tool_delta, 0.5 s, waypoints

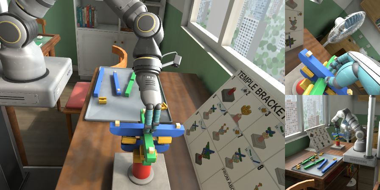R 43 290 359, -1 100 -4, 6 -4 -100, 12, tips 11 27 104, 19 52 105, 5 52 105. Base. Camera 493, 5 51 86, 100 -10 0

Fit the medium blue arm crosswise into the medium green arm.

R500501507501501502488t503523490i499488496m500488494 B500500500
